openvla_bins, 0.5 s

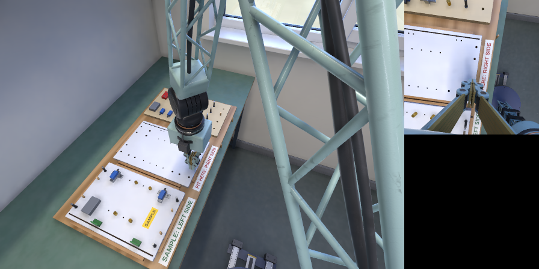R -37 118 778, 0 63 78, 93 29 -24, 0. Camera 750, 0 -63 -77

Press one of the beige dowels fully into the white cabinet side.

128 132 131 128 128 128 0
